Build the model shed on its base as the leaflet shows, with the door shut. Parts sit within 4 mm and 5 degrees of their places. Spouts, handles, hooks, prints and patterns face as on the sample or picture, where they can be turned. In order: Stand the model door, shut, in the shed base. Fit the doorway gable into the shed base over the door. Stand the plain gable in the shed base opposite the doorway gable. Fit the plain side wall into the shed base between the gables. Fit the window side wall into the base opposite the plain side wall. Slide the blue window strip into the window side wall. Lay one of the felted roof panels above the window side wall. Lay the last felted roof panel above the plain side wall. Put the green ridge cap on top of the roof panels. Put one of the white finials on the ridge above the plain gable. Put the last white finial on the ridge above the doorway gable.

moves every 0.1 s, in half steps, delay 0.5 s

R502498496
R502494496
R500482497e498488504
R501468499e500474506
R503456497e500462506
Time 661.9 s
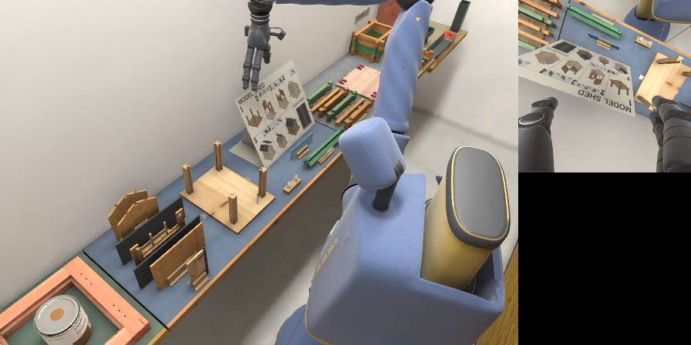C544 R505676562500600500467500406152t500408677i515590678m485590678e615600545

R502448496e499458499
R500446497e497456497
R500452497e499458501
R503456497e500460506
R503456497e501460507
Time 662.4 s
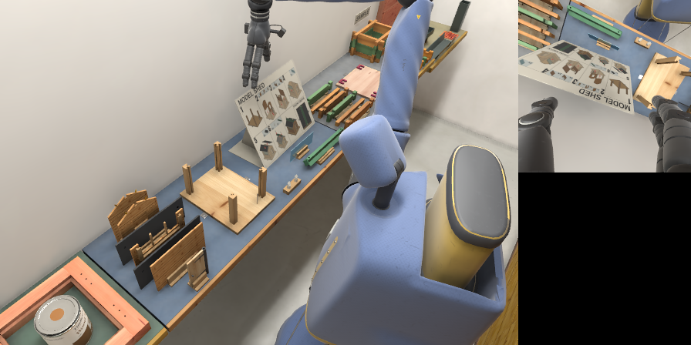C544 R505671562500600500467500406152t500408677i515590678m485590678e615595545

R502452496e500460506
R500452497e498460504
R500456497e498460504
R502458496e500460506
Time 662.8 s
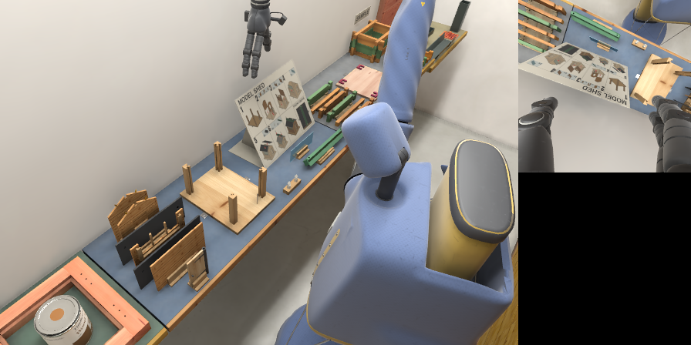C544 R505662562500600500467500406152t500408677i515590678m485590678e615585544

R503454497e500460506
R503454497e500460506
R502458496e501462510
R502470496e501468516
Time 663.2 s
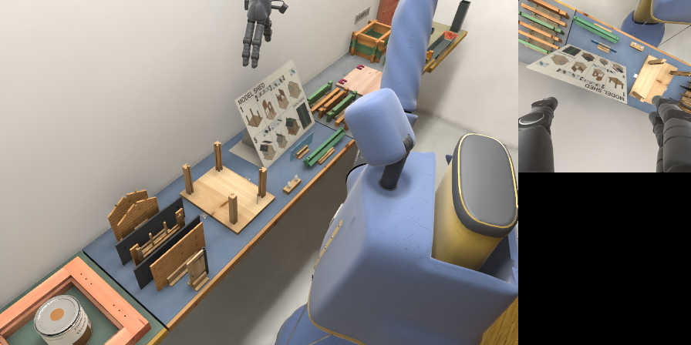C544 R505652562500600500467500406152t500408677i515590678m485590678e615576543

R500482497e501482513
hold
hold
R502496496
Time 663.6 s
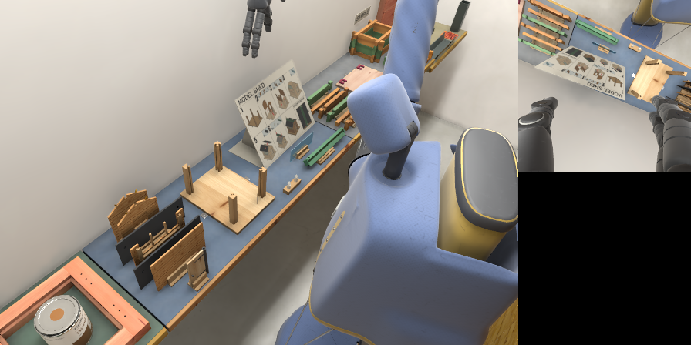C544 R505644562500600500467500406152t500408677i515590678m485590678e615567544

hold
hold
B499503495
B498509484
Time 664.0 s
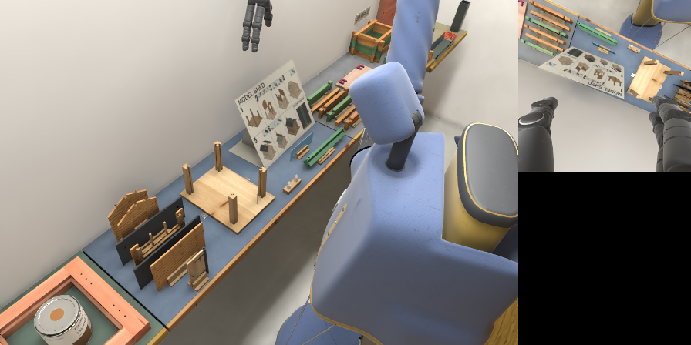C544 R505641562500600500467500406152t500408677i515590678m485590678e615565545

B496518469
B494527455
B492534443
B492540433
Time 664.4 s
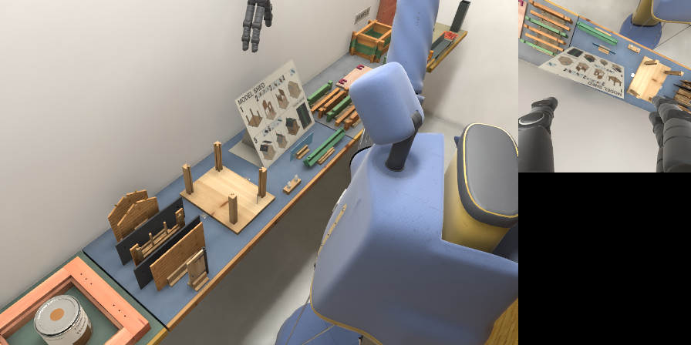C544 R505641562500600500467500406152t500408677i515590678m485590678e616565544

B492543428
B491546423
B491545424
B492543428
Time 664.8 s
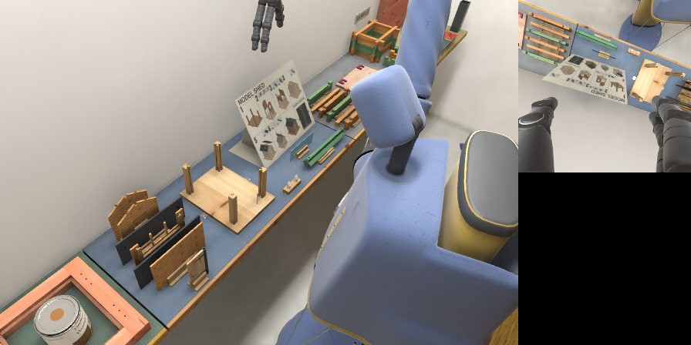C544 R519641562500600500457500410152t500408677i515590678m485590678e630564530

B492539435
B493532446
B494525458
B496517471
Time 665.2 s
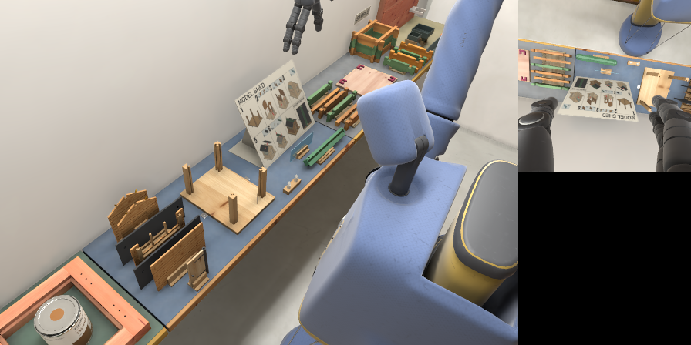C544 R549641556500600500439500420152t500408677i515590678m485590678e651565502

B498508487
hold
hold
hold
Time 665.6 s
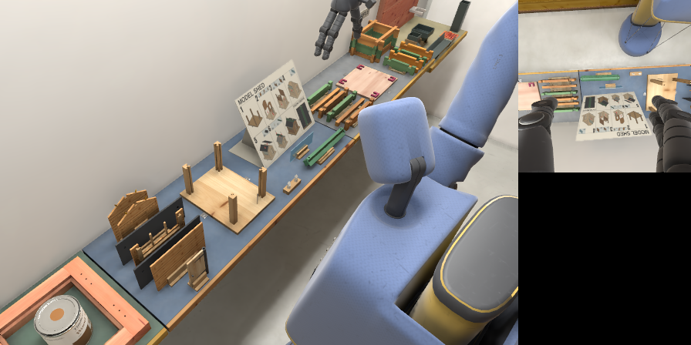C544 R574641545500600500425500433152t500408677i515590678m485590678e663565477

hold
E501500
R499498496 E516500
E542500
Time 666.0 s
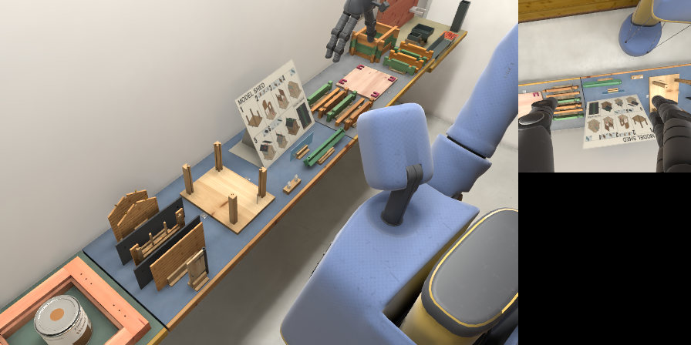C544 R577642544500600500424500435152t500408677i515590678m485590678e664565474

E568500
E577500
E563500
hold
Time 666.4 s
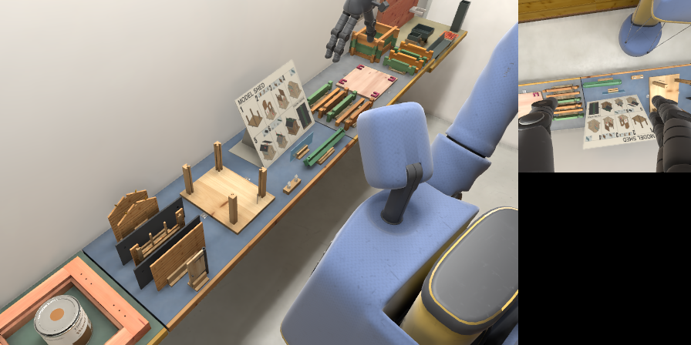C544 R577641543500600500424500435152t500408677i515590678m485590678e664565473

hold
hold
hold
hold
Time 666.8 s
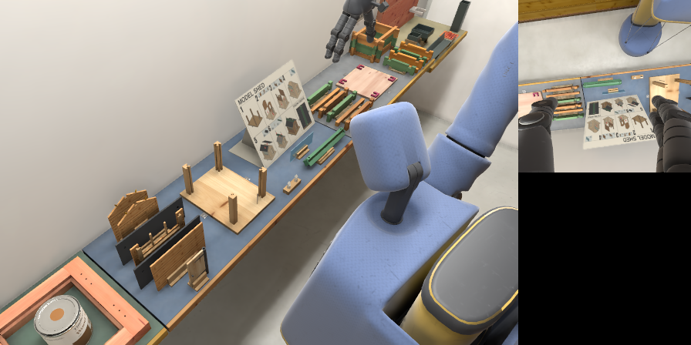C544 R577642544500600500424500435152t500408677i515590678m485590678e664565473

hold
R501498496t500501500i500499500m500499500
R509504489498500503500t500509500i500491500m500491500e515504494
R517514478494498508500t500512500i500488500m500488500e537510485
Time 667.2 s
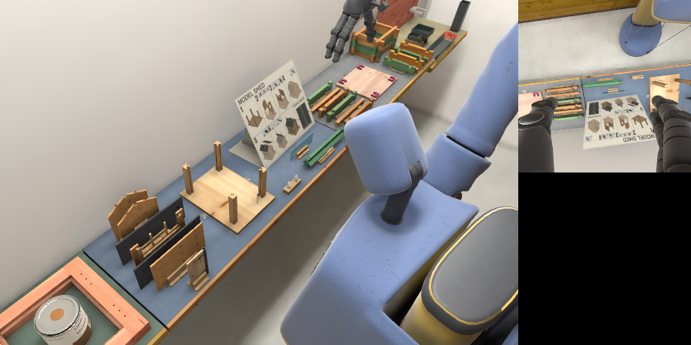C544 R577642544500600500424500435152t500408677i515590678m485590678e664565473

R533528460489498514500t500511499i500489499m500489499e574528479
R544542446486496522500t500508499i500490499m500490499e607552482
R548552438482494527500t500507500i500489500m500489500e628576495
R543556440479494527500t500506500i500488500m500488500e635600515
R532556442479492527500t500506500i500488500m500488500e629620536
R523556444480490525500t500507500i500488500m500488500
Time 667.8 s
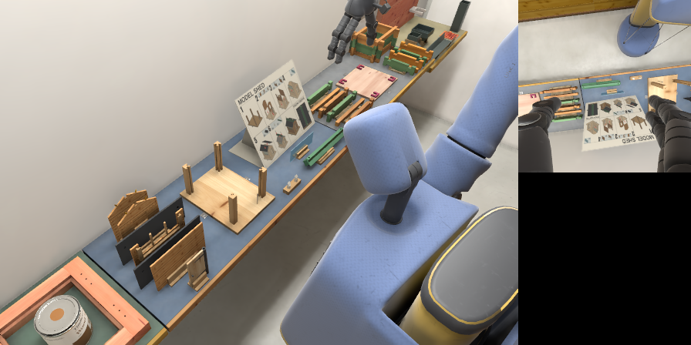C544 R579644541496600497425495434139t500418677i515580679m485580679e671567470

R514556445482490527500t500508500i500488500m500488500
R506552446482488527500t500508500i500488500m500488500
R501550450482488527500t500509500i500488500m500488500
R491544455485488523500t500509500i500488500m500488500
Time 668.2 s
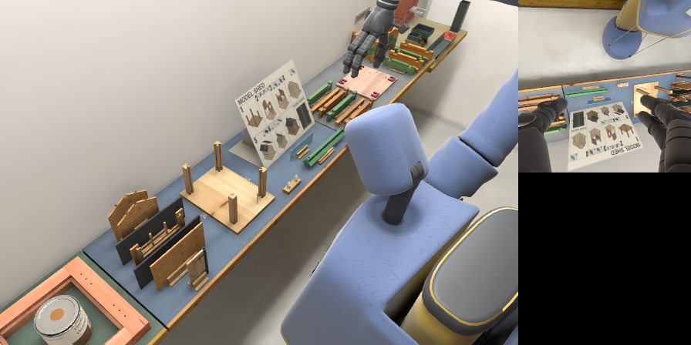C544 R589657528477596482431471434114t500428677i515564678m485564678e698586472

R486538459487488520500t500510500i500488500m500488500
R482534461490488520500t500510500i500488500m500488500
R478532466491488518500t500510500i500488500m500488500
R476528469492490517500t500512500i500488500m500488500
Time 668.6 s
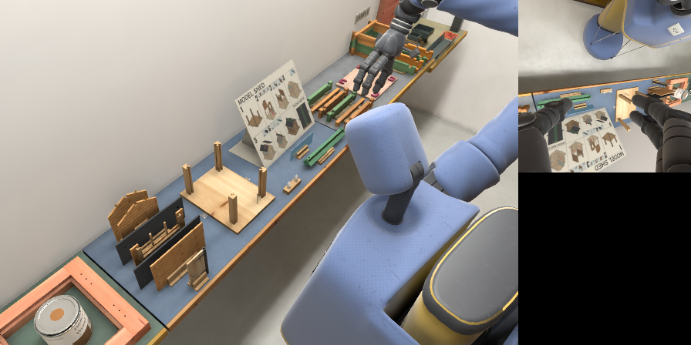C544 R591667518463588470442453433093t500436677i515552678m485552678e718617482

R475524470493490515500t500512500i500488500m500488500
R475524471496490515500t500512500i500488500m500488500
R464528465497488518500t500512500i500495500m500495500
R449534455496484522500t500512500i500495500m500495500
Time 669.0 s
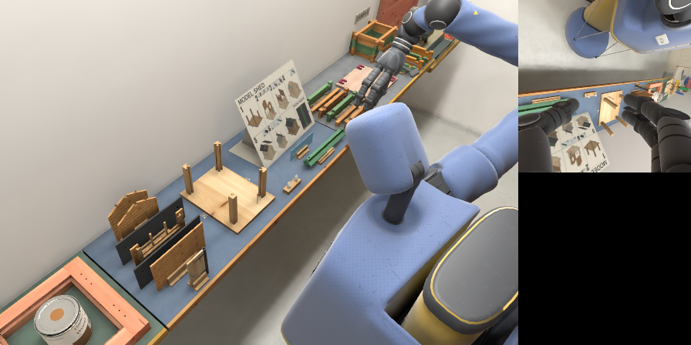C544 R587676509452577458458438434063t500450677i515536678m485536678e725644493

R435536447496480525500t500513500
R421536442498478526500t500502499i500497499m500497499
R414532439500478526500t500509496i500491497m500491497
R412526440505480524500t500502500i500499500m500499500
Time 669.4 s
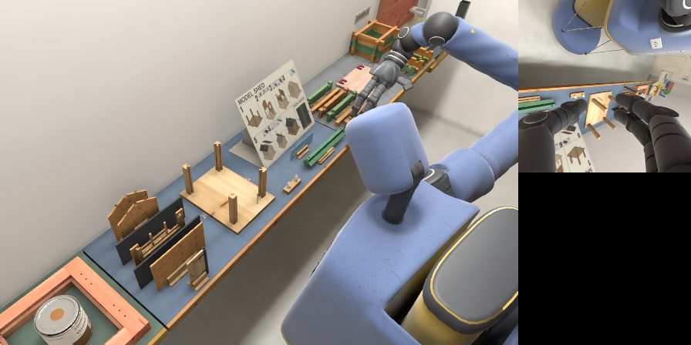C544 R582681504448571453468432434038t500463677i515523678m485523678e726660499

R416520445507482520500t500511498i500494499m500494499
R421514449509482517500t500517494i500489496m500489496
R427510451510484513500t500500501i500503501m500503501e415562584
R431508452510484510500i500507502m500507502
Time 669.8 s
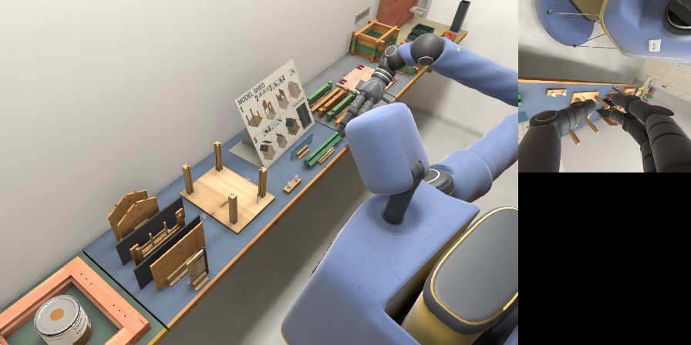C544 R566690492444559442493427432022t500474676i515518677m485518677e720671508

R431506449511484509500
R429506448512484507500
R434504452512484507500
R433502449514484505500
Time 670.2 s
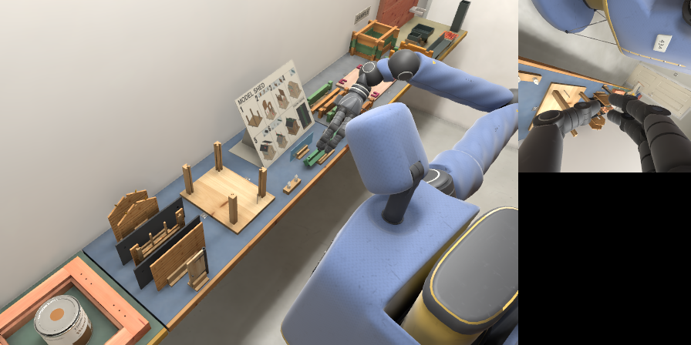C544 R551693482445556438509431429000t500488672i515511675m485511675e703687527

R433500449515484504500
R433500449516484505500
R433498446518482503500e359486543
R433498443517482501500
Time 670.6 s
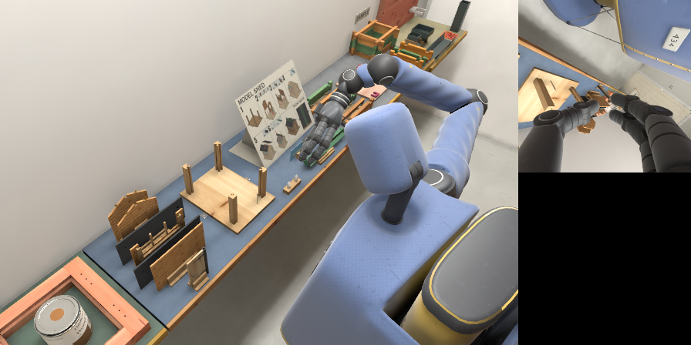C544 R535695472450559436523438425018t500479676i515519678m485519678e676697545

R432498440517482501500
R432500440518480499500
R432498438520480500500
R432498435521480499500
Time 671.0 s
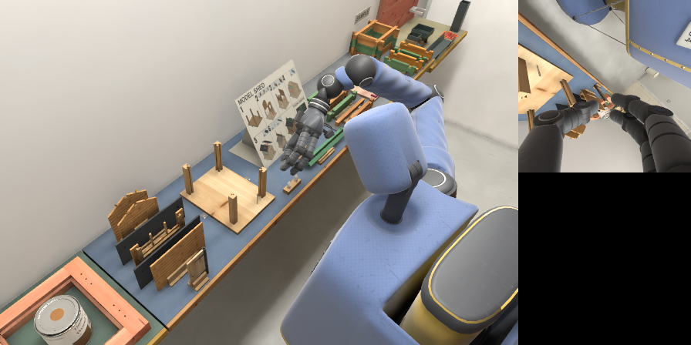C544 R521696461456564437534447422018t500479676i515519678m485519678e643697557

R431500432522480497500
R431502432522478497500
R430504431522478497500
R431508429524478495500
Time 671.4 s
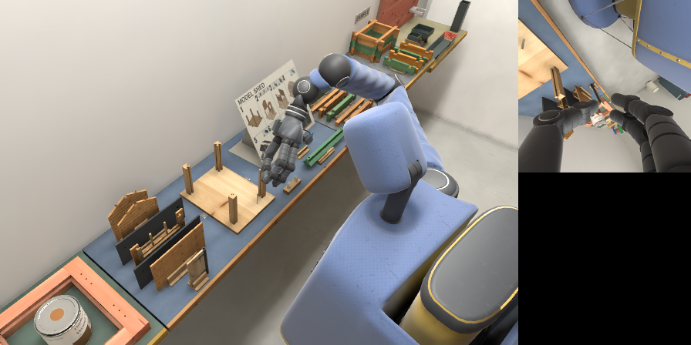C544 R507696450466572440545457422018t500479676i515520678m485520678e608690562

R430512426525478497500
R427516424525476497500e366416432
R430524426525478497500e392394427
R431530429526480499500e403398423
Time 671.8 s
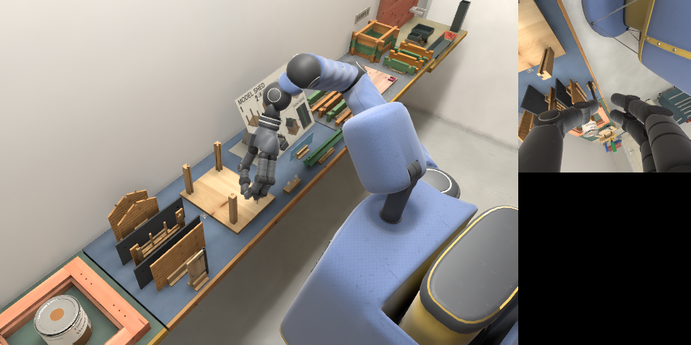C544 R495697438475580446555466424018t500479676i515520678m485520678e573676556

R432540435526482505500e420396421
R432552438527482508500e438380417
R447558454521486509500e468384430
R466558472512492507500e491412450
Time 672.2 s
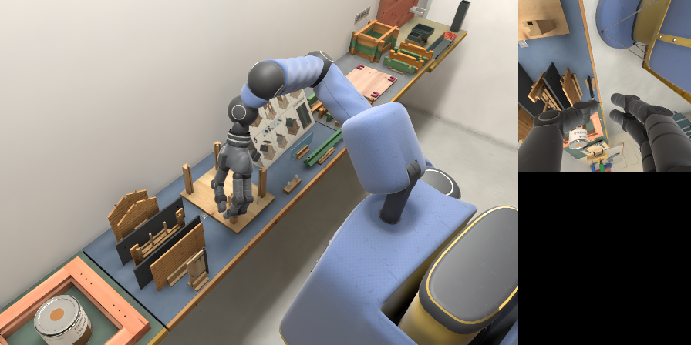C544 R480701423487589457567476430018t500479676i515520678m485520678e544657542

R484546488505498506500e503456480
R495530496
R500514500
R501504498
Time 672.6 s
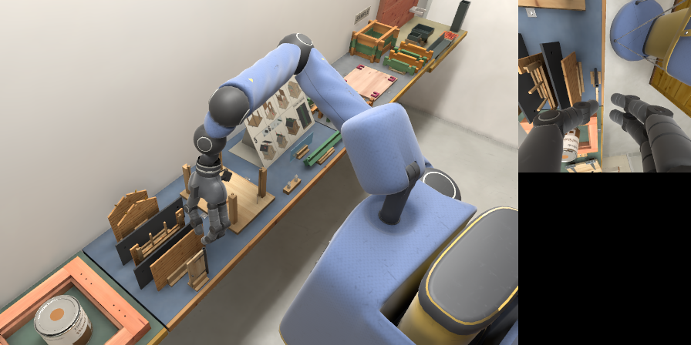C544 R466711411490596473577490437018t500479676i515520678m485520678e529633524

hold
hold
hold
hold
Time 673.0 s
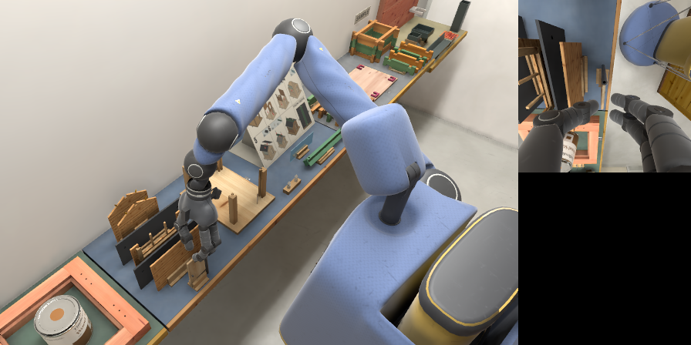C544 R462720409488597477578495438018t500479676i515520678m485520678e529628521

R500498497
hold
hold
R500506497
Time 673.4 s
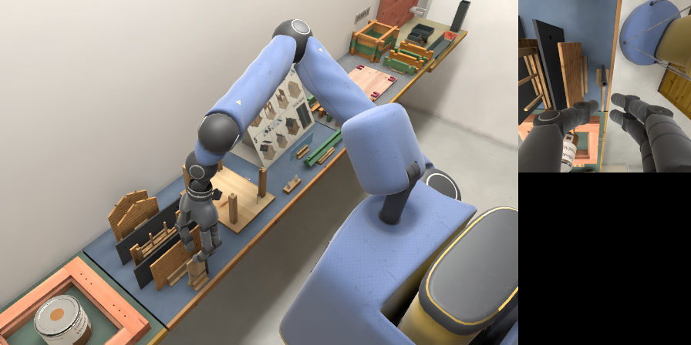C544 R462720409487596477578495438018t500479676i515520678m485520678e529628521

R500518500
R499536502
R498548499
R500548497
R500536497t500503500i500496500m500496500
R500522497t500504500
R501514498t500504500i500495500m500495500
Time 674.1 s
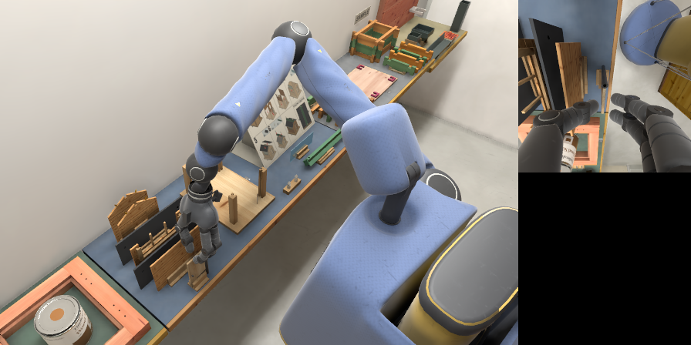C544 R462725409488596477578495438018t500479676i515520678m485520678e528631521

R500506497t500504500i500495500m500495500
Rt500504500i500495500m500495500
R500498497t500504500i500495500m500495500
Rt500504500i500495500m500495500
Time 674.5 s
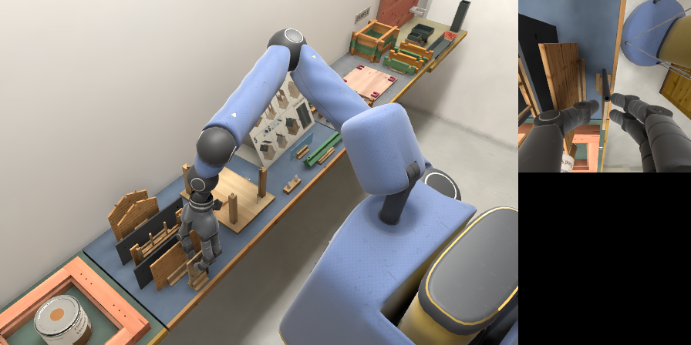C544 R462732409488596477578495438014t500481676i515517678m485517678e525637522

Rt500499500i500498500m500498500
Rt500509496i500493497m500493497
R500498497t500519490i500486493m500486493
R500492497t500527485i500480490m500480490
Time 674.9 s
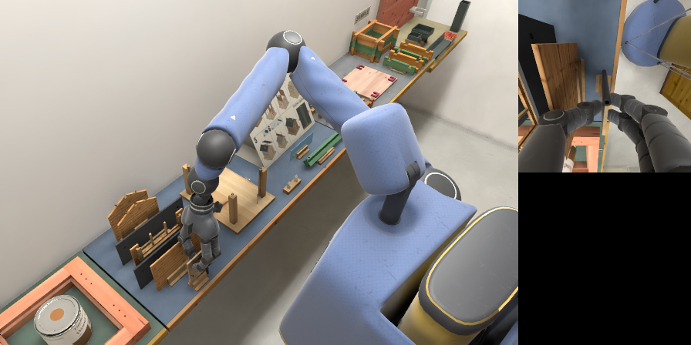C544 R462733409488596477578495438004t500486676i515512678m485512678e525637522

R500482497t500525486
R500470497t500525487
R500464497
R500458497e514472498
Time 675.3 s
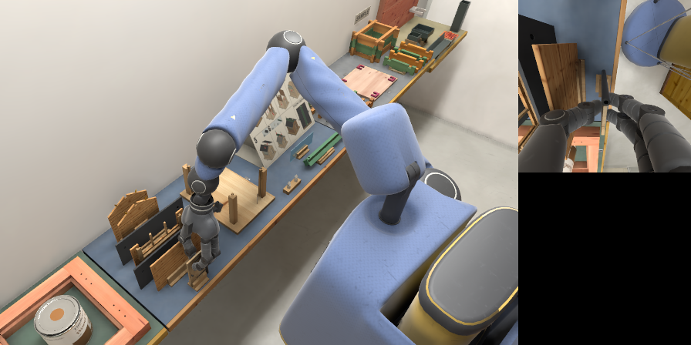C544 R462733409487596477578495438000t500487676i515510678m485510678e525637522

R500458497
R500466497
R500480497
R500490497
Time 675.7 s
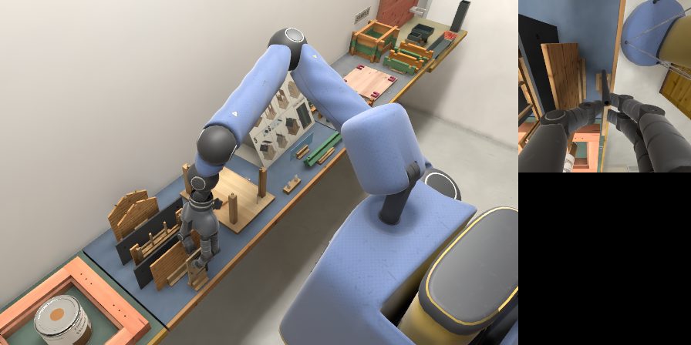C544 R462727409487596477578495438000t500488675i515510677m485509677e526634522

hold
hold
hold
R505494506
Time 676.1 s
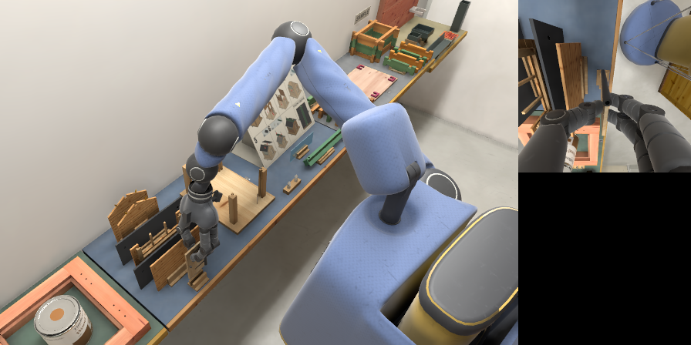C544 R462721409487596477578495438000t500488675i515510677m485509677e528629521

R511486519
R524472538
R533460553
R540452569
R546448575e596480549
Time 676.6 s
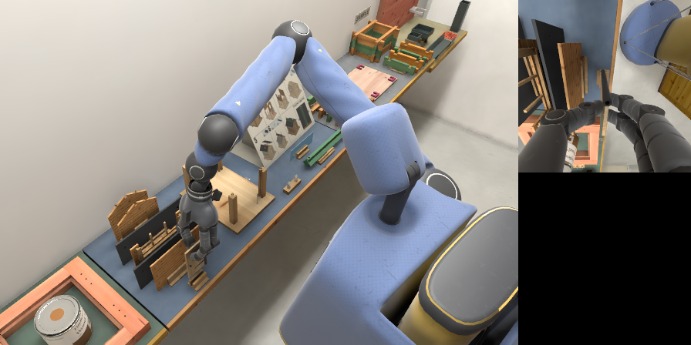C544 R463721409488596477578495438000t500488675i515510677m485509677e529629522

R546448578e603478546
R547448579e607478542
R548452582500500497500e621458530
R547454584e623458524
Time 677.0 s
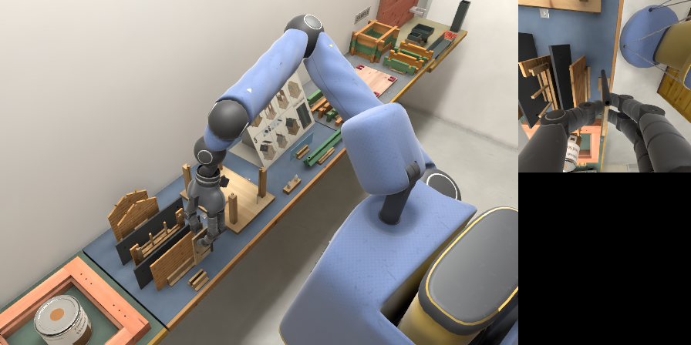C544 R469714421487596477578496438000t500488675i515510677m485509677e542627530

R548456585e616478526
R550462586e606500529
R550468589500500497500e609498523
R552474590e618478507
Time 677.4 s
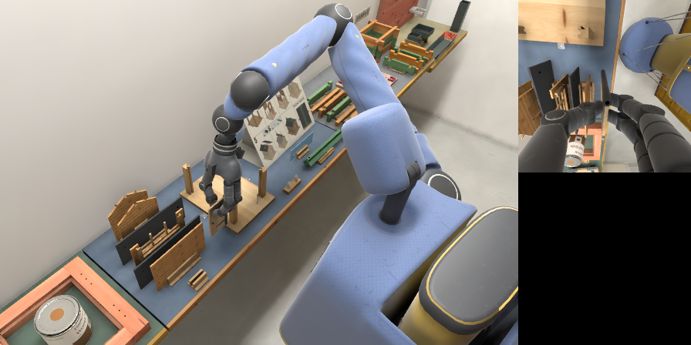C544 R479704438487596476578495438000t500488675i515510677m485510677e565620538

R551484587e613482504
R549500583501500498500e597506512
R537540564e560536524
R521574539e526548528
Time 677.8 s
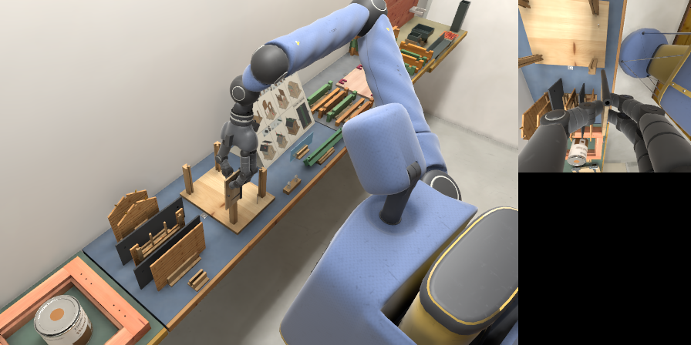C544 R490696457488596475578494438000t500488675i515510677m485509677e589617543

R507588513e502550527
R502578501e494544521
R501558496500500500500e496534515
R501540496
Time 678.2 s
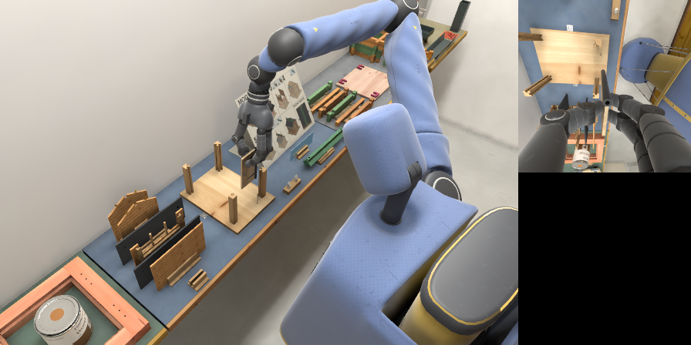C544 R500697474488596475578493438000t500488675i515510677m485509677e608618545

R501524496
R500516497
hold
hold
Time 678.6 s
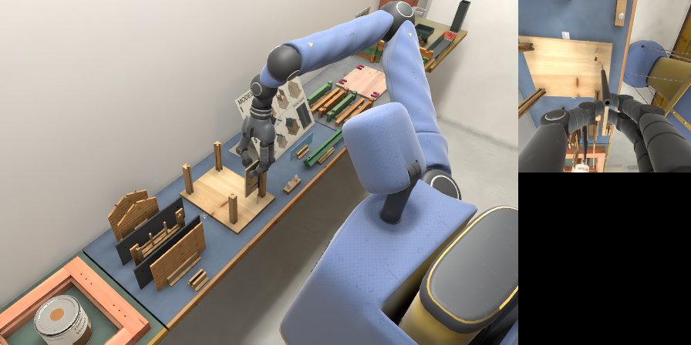C544 R501714476489596475578493438000t500488675i515510677m485509677e607627549

hold
hold
hold
R500502497
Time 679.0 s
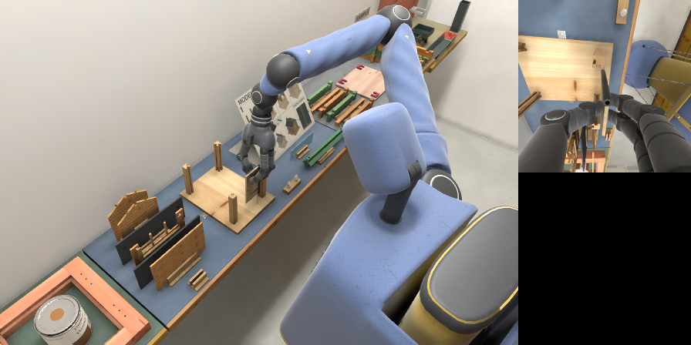C544 R501718476488596475578493438000t500488675i515510677m485509677e606629550

R498506496501498498500
R498508496
R498508496
R500508497
R500508497
R500510497
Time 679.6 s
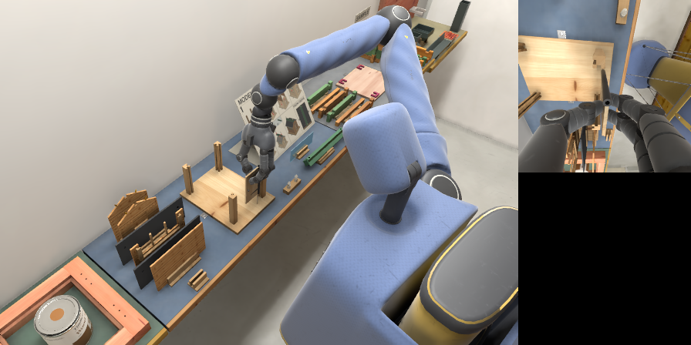C544 R501719476489596475578493438000t500488675i515510677m485509677e605629550

R500508497
R500504497
hold
Rt500523488i500480490m500480490
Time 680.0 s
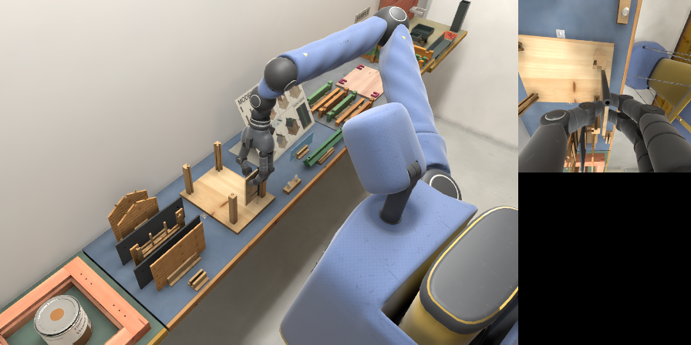C544 R500721476489596475579493439000t500488675i515510677m485509677e604630551

hold
R500498497
R500506497
R500516497
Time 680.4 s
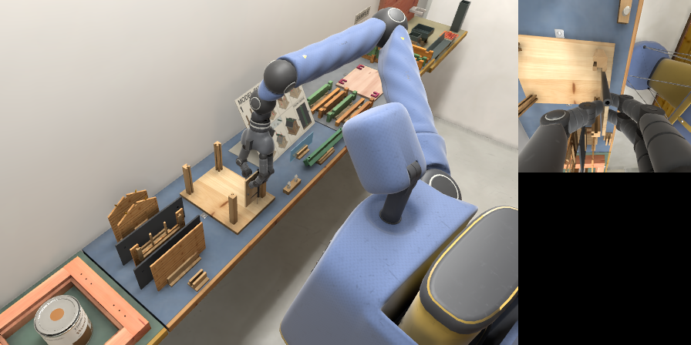C544 R500722476489596475579493439000t500488675i515509677m485509677e604631551

R500528497
R500534497
R500532497e498518506
R501522496t500518492i500485493m500485493
R501514496t500506498i500495498m500495498
R498510496t500499500i500501500m500501500
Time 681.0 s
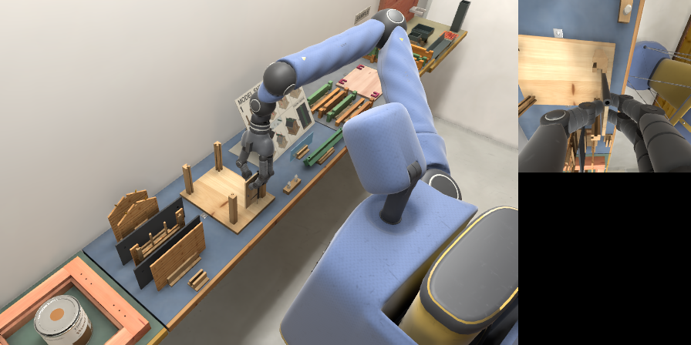C544 R500726476489596475579493439000t500488675i515509677m485509677e603633552

Rt500498500i500502500m500502500
R500500497t500497500i500503500m500503500
Rt500496500i500504500m500504500
Rt500493500i500508500m500508500
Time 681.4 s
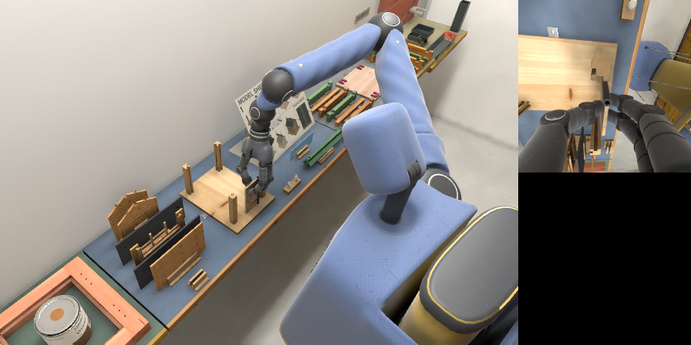C544 R500732476489596475579493439001t500487676i515510678m485510678e602636553

Rt500495500
hold
R500492497
R500480497
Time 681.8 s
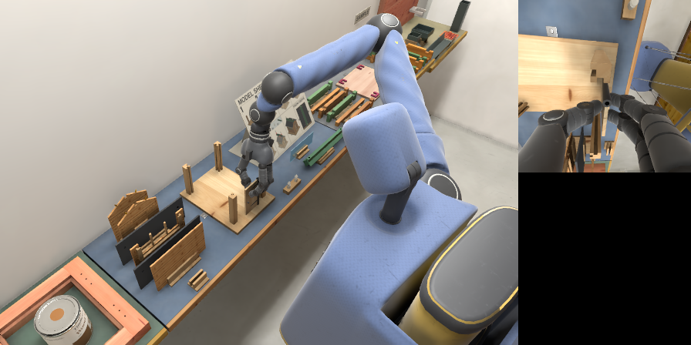C544 R500732476489596475579493439007t500484676i515513678m485513678e602636553

R500464497
R500442497
R489428494e508462486
R465428486e483456482
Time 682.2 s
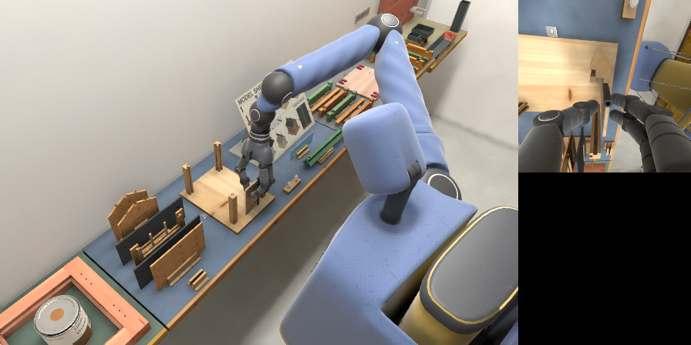C544 R500732476489596475579493439018t500479676i515520678m485520678e602636553

R438442475499500502500e452466481
R412462467t500503499i500497499m500497499e425478483
R397476464499502504500t500500501i500499500m500499500e409488480
R391482461t500503499i500497499m500497499e405492480
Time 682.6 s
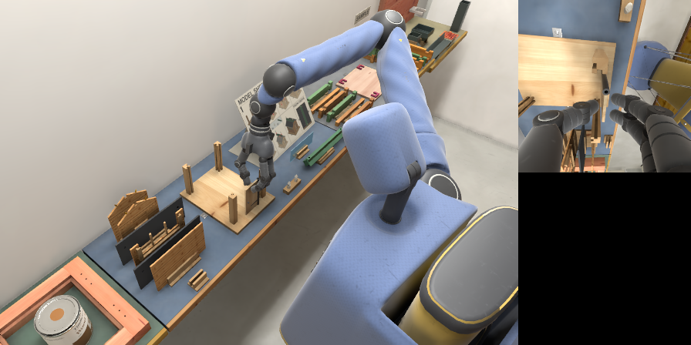C544 R499720475489596475579493439018t500479676i515520678m485520678e603631551

R389480460499500504500t500499501i500501501m500501501e405492475
R392480460498500506500e408496472
R392482460t500498501e412494470
R394482461500502507500e416494465
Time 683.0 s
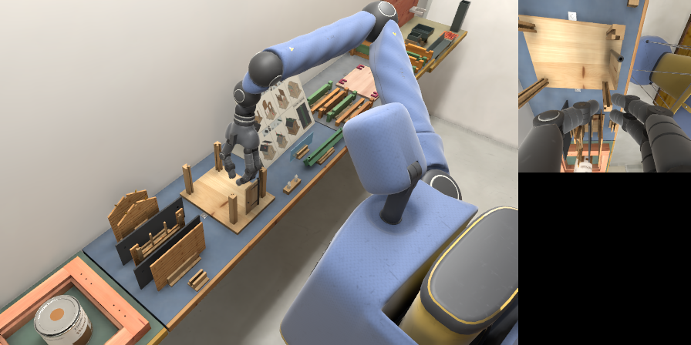C544 R483713470488596474579493438016t500480676i515518677m485518677e588624546

R391482462e415496463
R391480462498500506500e418498459
R391480462498500506500
R395482462500502507500
